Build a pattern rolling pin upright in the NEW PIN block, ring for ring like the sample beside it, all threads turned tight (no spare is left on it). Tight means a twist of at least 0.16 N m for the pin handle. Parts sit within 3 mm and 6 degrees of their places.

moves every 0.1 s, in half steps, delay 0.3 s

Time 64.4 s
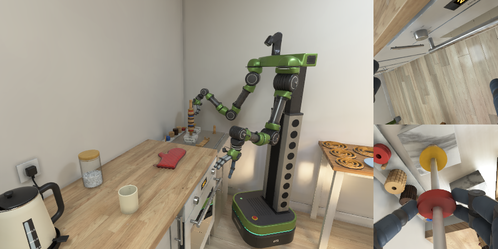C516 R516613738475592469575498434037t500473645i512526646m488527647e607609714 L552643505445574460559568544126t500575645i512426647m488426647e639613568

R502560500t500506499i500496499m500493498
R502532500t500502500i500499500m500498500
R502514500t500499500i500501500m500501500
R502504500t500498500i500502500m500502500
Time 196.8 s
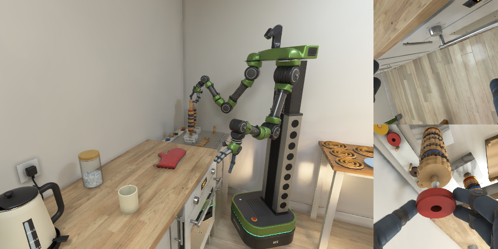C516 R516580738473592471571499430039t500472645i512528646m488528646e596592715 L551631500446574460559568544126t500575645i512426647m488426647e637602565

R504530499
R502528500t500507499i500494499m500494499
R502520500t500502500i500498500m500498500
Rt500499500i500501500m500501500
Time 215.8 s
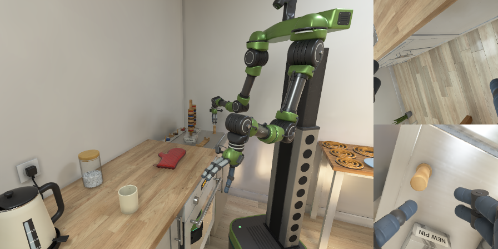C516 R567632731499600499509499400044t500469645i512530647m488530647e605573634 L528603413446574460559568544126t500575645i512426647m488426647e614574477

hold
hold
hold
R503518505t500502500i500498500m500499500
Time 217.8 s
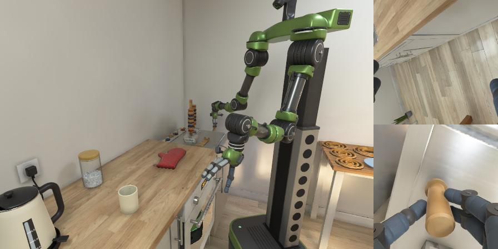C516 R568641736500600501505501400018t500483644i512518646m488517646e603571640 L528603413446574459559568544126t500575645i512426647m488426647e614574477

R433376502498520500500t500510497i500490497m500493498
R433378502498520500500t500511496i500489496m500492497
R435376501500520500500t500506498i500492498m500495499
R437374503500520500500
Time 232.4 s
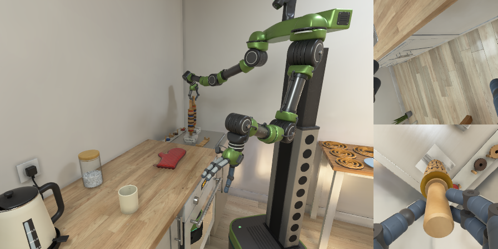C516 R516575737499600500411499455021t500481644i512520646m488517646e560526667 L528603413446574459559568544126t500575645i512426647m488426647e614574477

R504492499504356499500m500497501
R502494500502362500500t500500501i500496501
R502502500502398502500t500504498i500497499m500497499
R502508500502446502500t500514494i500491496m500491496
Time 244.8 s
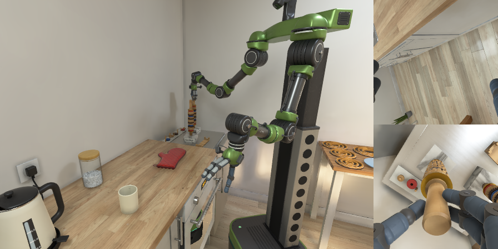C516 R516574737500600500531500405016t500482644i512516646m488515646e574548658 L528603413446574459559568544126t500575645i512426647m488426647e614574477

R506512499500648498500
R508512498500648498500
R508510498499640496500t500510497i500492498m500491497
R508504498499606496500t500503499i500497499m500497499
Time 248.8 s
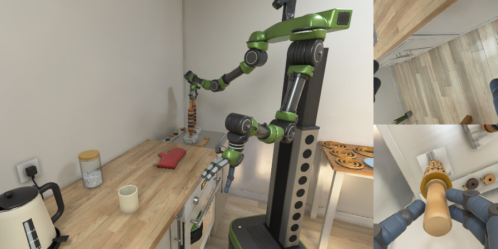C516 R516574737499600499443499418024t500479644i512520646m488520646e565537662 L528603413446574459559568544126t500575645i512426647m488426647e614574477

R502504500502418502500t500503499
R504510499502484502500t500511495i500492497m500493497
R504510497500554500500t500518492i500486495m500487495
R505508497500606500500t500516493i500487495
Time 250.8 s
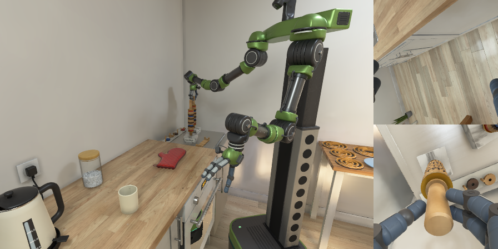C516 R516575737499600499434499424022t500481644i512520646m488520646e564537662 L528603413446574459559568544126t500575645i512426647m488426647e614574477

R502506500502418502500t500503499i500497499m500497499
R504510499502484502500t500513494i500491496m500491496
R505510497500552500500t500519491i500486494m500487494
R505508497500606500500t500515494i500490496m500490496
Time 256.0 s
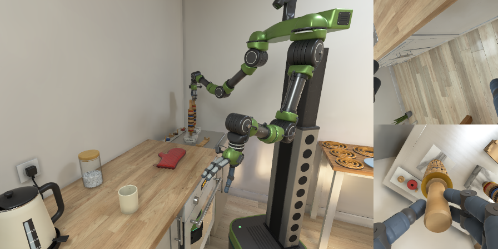C516 R516574737500600500533500406017t500483645i512517646m488516646e574548659 L528603413446574459559568544126t500575645i512426647m488426647e614574477

R506512499500630500500
R506512499500624498500t500509497i500492498m500493498
R506506501502594498500t500503499i500497499m500497499
R506500499t500499500i500501500m500501500
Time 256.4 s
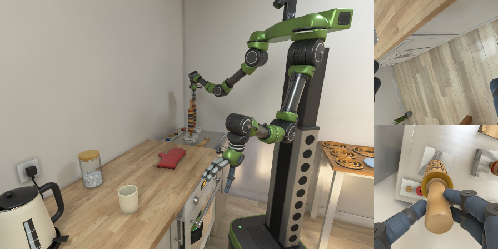C516 R516574737499600500486500401016t500484644i512517646m488517646e569545659 L528603413446574460559568544126t500575645i512426647m488426647e614574477

R504496499502488498500t500498500i500502500m500502500
R502494500500432498500t500497500i500503500m500503500
R502492500500394498500
R504490497500378500500t500498501i500497501m500497501
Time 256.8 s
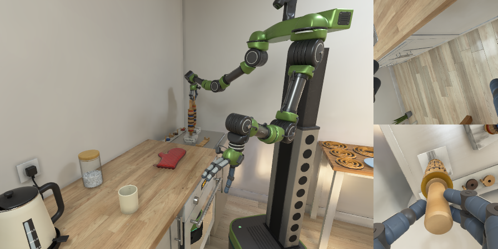C516 R516574737499600500437500422017t500483644i512517646m488517646e564536662 L528603413446574460559568544126t500575645i512426647m488426647e614574477

R504490497502374500500t500504499i500497499m500497499
R504492497502380502500t500515495i500489497m500489497
R502494500502410502500t500526488i500481492m500481492
R502496500502446502500t500525488i500480492m500480492
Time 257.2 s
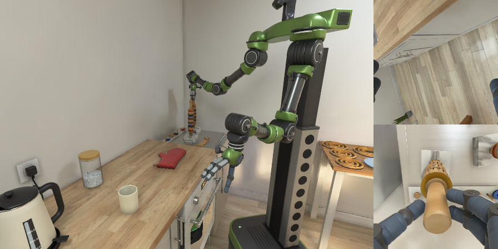C516 R516574737500600499469499405023t500479645i512520646m488520646e568543660 L528603413446574459559568544126t500575645i512426647m488426647e614574477

R504500499t500524488i500479491m500479491
R504504497500494500500t500524488
R505510495500504500500
R505516495500510500500
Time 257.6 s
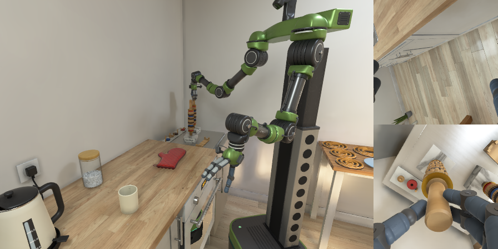C516 R516574737500600500531500405016t500484644i512517645m488516646e574548659 L528603413446574459559568544126t500575645i512426647m488426647e614574477

R504520497500514500500
R504522497500516500500
hold
R502522498498508498500
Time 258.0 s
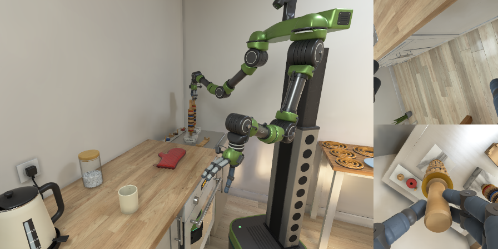C516 R516574737500600501535501406015t500484644i512516645m488516645e574549658 L528603413446574459559568544126t500575645i512426647m488426647e614574477

hold
R504522499
hold
hold
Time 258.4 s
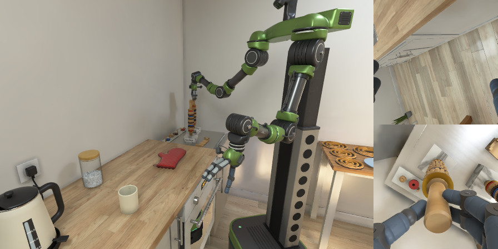C516 R516574737499600501529502404015t500484643i512516645m488516645e573548658 L528603412446574460559568544126t500575645i512426647m488426647e614573477

R504522499498522498500
R504522499498542498500
R504522499498558498500
R504522499500556498500
R504522499500540498500
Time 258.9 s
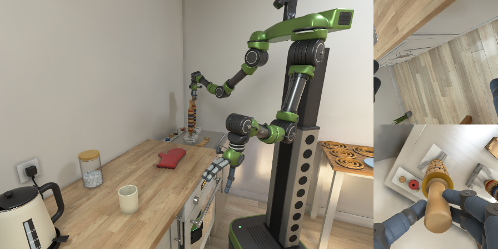C516 R516574737499600501526501403015t500484643i512516645m488516645e573548658 L528603412446574460559568544126t500575645i512426647m488426647e614574477

hold
hold
R506522499498504498500
hold
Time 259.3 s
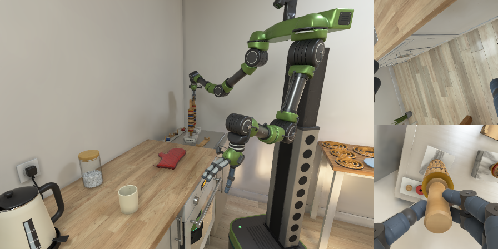C516 R516574737499600501497501400015t500484643i512516645m488516645e570546658 L528603412446574460559568544126t500575645i512426647m488426647e614574477

R504522499
R504522499498508498500
R504522499498522498500
R504522499498534498500
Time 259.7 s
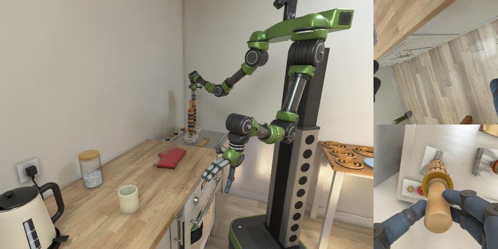C516 R516574737499600501494501400015t500484643i512516645m488516645e570545659 L528603412446574460559568544126t500575645i512426647m488426647e614574477

R504522499500538498500
R504522497500532498500
hold
hold
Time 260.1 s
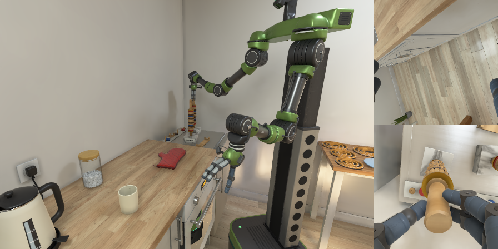C516 R516574737499600501485501401015t500484643i512516645m488516645e569544659 L528603412446574460559568544126t500575645i512426647m488426647e614574477

R504522499498504498500
hold
hold
R506522499498516498500
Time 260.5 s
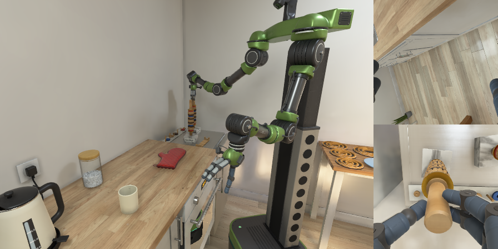C516 R516574737499600501472501404015t500484643i512516645m488516645e568543659 L528603412446574460559568544126t500575645i512426647m488426647e614574477

R506522499498530498500
R504522499498538498500
R504522499500536498500
R504522499500526498500
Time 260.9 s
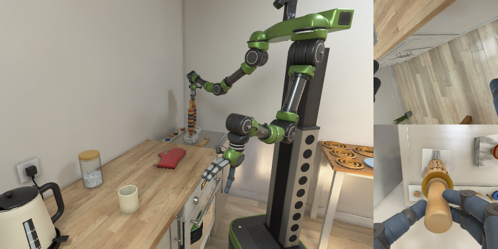C516 R516574737499600501470501405015t500484643i512516645m488516645e567542660 L528603412446574460559568544126t500575645i512426647m488426647e614574477

hold
hold
hold
hold
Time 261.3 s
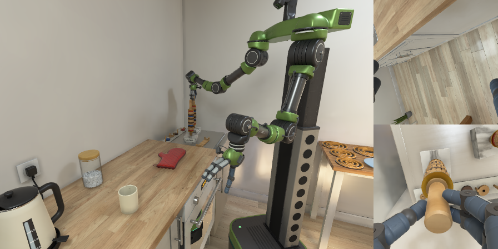C516 R516574737499600501454500411015t500484643i512516645m488516645e565539661 L528603412446574460559568544126t500575645i512426647m488426647e614574477

R504512497t500513495i500490497m500490497
R504502497t500501500i500499500m500499500
R504500497t500499500i500501500m500501500
R504498497t500498500i500503500m500503500
R504496497500502500500t500498500i500503500m500503500
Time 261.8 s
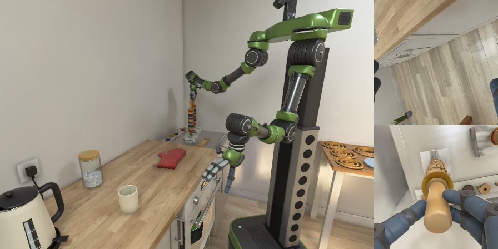C516 R516574737500600501451501413015t500484643i512516645m488516645e565539661 L528603412446574460559568544126t500575645i512426647m488426647e614574477

hold
Rt500499500
hold
hold
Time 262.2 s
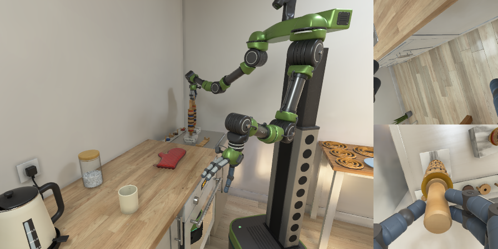C516 R516574737500600500451500413022t500480644i512519645m488519646e565539661 L528603413446574459559568544126t500575645i512426647m488426647e614574477

hold
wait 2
Rt500493500i500506500m500507500
R507494496t500492501i500508501m500508501
R525492485
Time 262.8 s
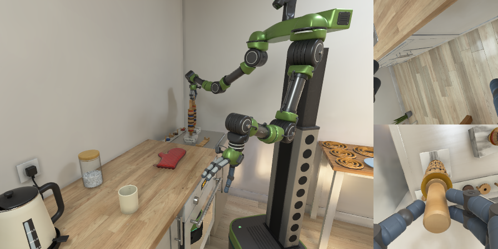C516 R516574737500600500450500413023t500479644i512520645m488520646e565539661 L528603413446574459559568544126t500575645i512426647m488426647e614574477

R547490472t500496501i500505501m500504501
R577488456
R597486445
R611488436t500499500m500501500
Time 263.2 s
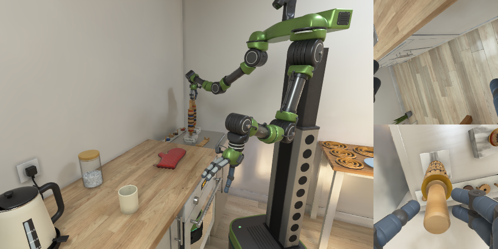C516 R518573736500600501450500413038t500472645i512527646m488527646e566540661 L528603413446574459559568544126t500575645i512426647m488426647e614574477

R611490436
R595492444
R571494459
R542496475
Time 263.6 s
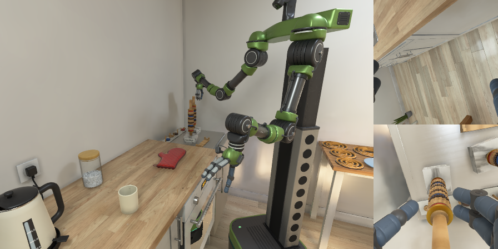C516 R533571727500600501450501413041t500471645i512528646m488528647e574552654 L528603413446574459559568544126t500575645i512426647m488426647e614574477

R520498488
hold
R504500499
hold
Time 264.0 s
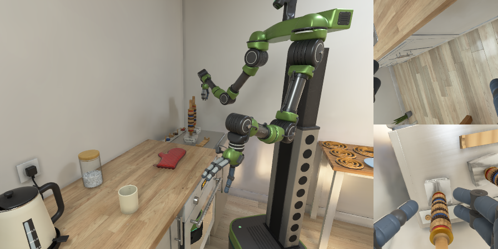C516 R544571721500600501450500413041t500470645i512529646m488529647e582560649 L528603413446574459559568544126t500575645i512426647m488426647e614574477

R504498499
hold
hold
hold
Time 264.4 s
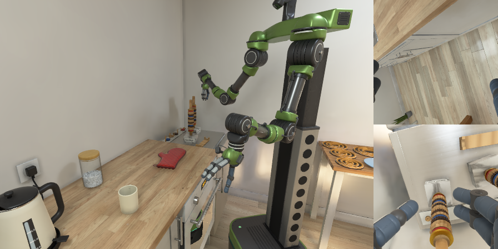C516 R544571721500600500450500413041t500470645i512529646m488529647e582560649 L528603413446574459559568544126t500575645i512426647m488426647e614574477

hold
hold
hold
hold
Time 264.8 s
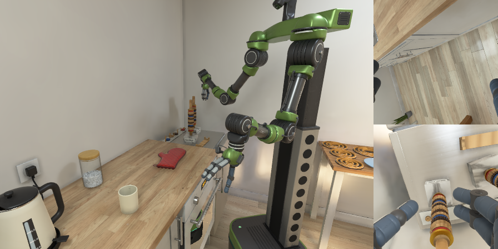C516 R544571721500600500450500413041t500470645i512529646m488529647e582560649 L528603413446574459559568544126t500575645i512426647m488426647e614574477

hold
hold
hold
hold
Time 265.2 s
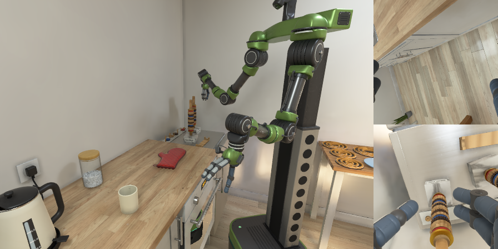C516 R544571721500600500450500413041t500470645i512529646m488529647e582560649 L528603413446574459559568544126t500575645i512426647m488426647e614574477

done
